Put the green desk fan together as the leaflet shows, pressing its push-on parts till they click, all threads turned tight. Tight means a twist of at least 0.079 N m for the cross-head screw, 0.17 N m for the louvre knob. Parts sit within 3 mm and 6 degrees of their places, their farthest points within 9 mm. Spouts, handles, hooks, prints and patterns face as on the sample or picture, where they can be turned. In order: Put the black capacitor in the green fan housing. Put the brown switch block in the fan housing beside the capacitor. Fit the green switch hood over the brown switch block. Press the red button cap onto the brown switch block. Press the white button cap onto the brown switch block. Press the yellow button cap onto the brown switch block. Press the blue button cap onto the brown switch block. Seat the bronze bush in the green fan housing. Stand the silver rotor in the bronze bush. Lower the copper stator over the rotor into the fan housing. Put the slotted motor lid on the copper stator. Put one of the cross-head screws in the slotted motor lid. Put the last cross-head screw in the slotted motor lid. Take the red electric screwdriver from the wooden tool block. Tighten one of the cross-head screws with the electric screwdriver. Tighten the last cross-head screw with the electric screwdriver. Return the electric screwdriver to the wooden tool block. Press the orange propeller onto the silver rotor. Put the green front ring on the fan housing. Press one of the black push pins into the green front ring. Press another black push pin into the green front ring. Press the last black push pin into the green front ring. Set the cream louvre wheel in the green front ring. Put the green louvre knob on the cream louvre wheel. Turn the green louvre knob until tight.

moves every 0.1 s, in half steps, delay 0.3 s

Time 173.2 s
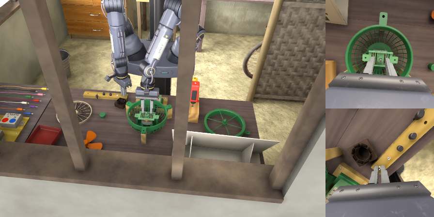C543 R448764561500600500433500575007e448628561 L484748509498597474401501510031e518629556

R538456459500484500500 L559422516
R553452444498478500500 L574436521
R560454438500474500500 L583446523500502500500
R562456436500474500500 L585450525
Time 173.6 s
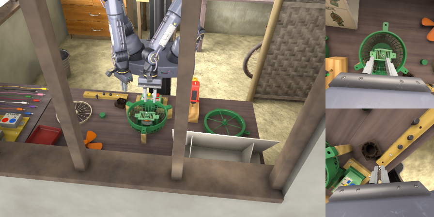C543 R451754558500600500430500571007e445619572 L490730510498597474401500510040e530620563

R565456431500472500500 L587452526
R564458435500474500500 L585454525
R564458433500474500500 L587452524
R564460433500472500500 L585452525
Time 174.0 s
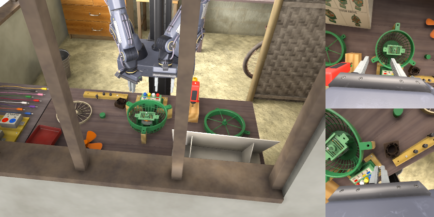C543 R464744544500600500417500556007e446616576 L507718515497597474401500511064e548612574

R565464431498472498500 L585452525
R565472429498472498500 L585454525
R565486429500472500500 L577468525500502500500
R565502431500472500500 L566486521
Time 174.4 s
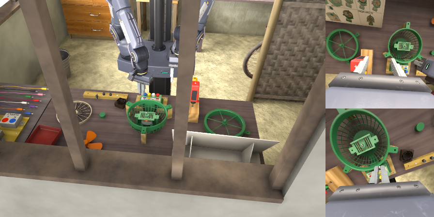C543 R478735529499600500407499538007e449618574 L526708520497597474401500512064e563609588

R555530439500476498500 L546514515
R539554455498482498500 L526536509
R525572472498488498500 L511540506
R512574489 L503528503
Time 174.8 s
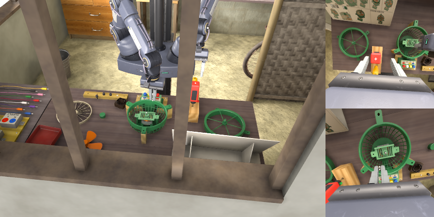C543 R493733513500600501402499518007e455625565 L542703525496597474401499512064e573609602

R502556498 L497514503
R498534500 L497504503500500498500
R498514502
hold
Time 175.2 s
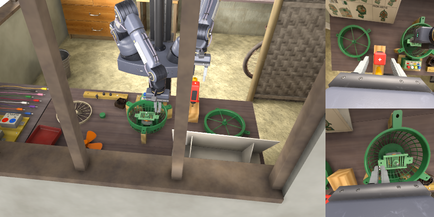C543 R498748508500600500401500511007e462636555 L545710525496597474401500512064e572609600

hold
hold
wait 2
R497498503
hold
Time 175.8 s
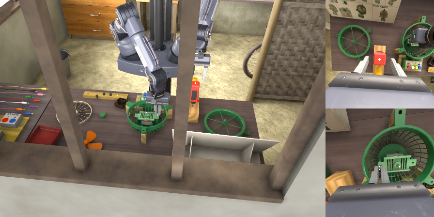C543 R498751508500600500401500511007e463639554 L544711525497597474401500512064e572609599

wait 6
R498502500
R496504501
R495506503
R495508503e494508493
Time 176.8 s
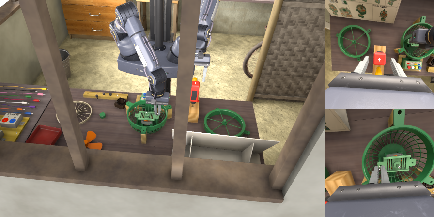C543 R497751508500600500401500511007e463639554 L544711525497597474401500512064e572609599

R497510503e494508491
R496508501 L496498501
R496508501
R498508502 L498498502
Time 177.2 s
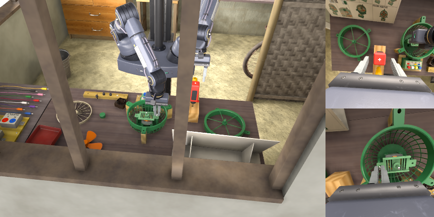C543 R497753508500600500401500511007e462640553 L544711525497597474401500512064e572609599

R498506502
R498498502
hold
hold
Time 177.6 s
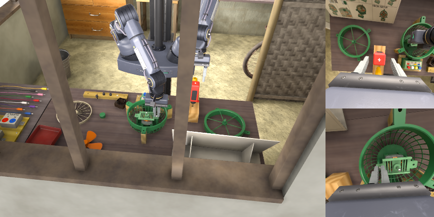C543 R496755508500600500401500511007e462641552 L544711525497597474401500512064e572609599

hold
hold
hold
R498498502500500500513
hold
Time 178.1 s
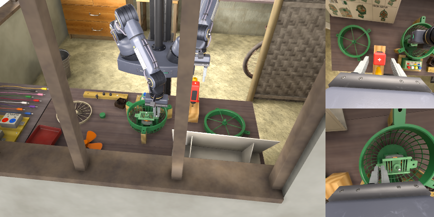C543 R496755508500600500401500511007e462641552 L544711525497597474401500512064e572609599

hold
hold
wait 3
R500492502
R500482502
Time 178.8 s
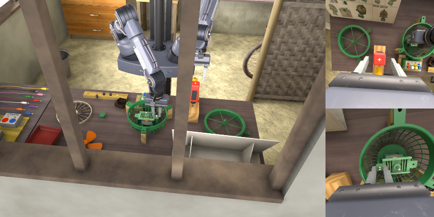C543 R496755508500600500401500511020e462641552 L544711525497597474401500512064e572609599

R498470502
R495462505500498500500
R486456513500492500500
R473456526500486500506
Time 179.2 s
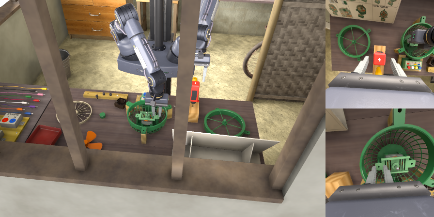C543 R496753508500600500401500511020e462640553 L544711525497597474401500512064e572609599

R454468543500478500500
R439482558500470500500
R432494564500464500500
R430502566500464500500
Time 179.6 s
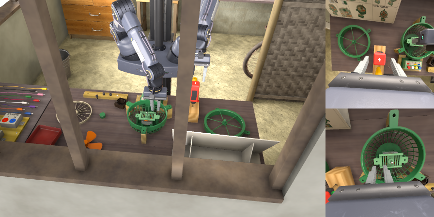C543 R494744511500600500400500506020e458633557 L544711525497597474401500512064e572609599

R429508568500464500500
R430512566500464502500
R430514564500466502500
R428514566502466500500
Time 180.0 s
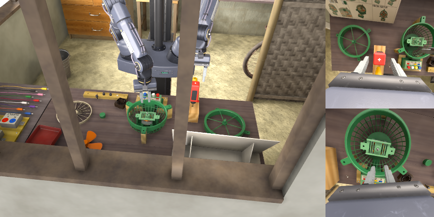C543 R480743524500600500402500480026e446625564 L544711525497597474401500512064e572609599

R430514566502464500500
R430514566500464500500
R432514566500464502500 L498500502
R432516566500466502500
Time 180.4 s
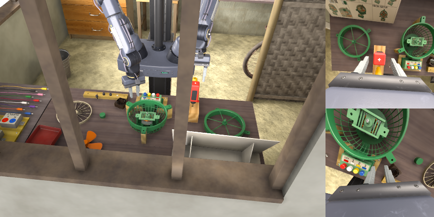C543 R464746537500600500410500455026e435621569 L544711525497597474401500512064e572609599

R430520566500466500500
R437524558500468500500
R449528548500474500500
R466528534500482502500
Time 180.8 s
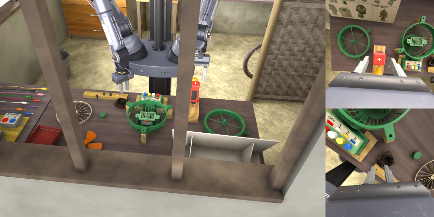C543 R449749552500600500426500433026e427619575 L544711525497597474401500512064e572609599

R485528517500492502500
R497522505
R498510500500500500500
R498502502
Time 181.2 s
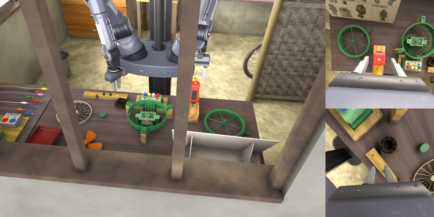C543 R438755562500600500441500420026e424620575 L544711525497597474401501512064e572609599

hold
L500498502
hold
hold
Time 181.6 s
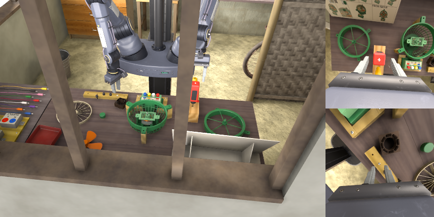C543 R438758562500600500441500419026e427622571 L544711525497597474401501512064e572609599

R502500500
hold
hold
hold
hold
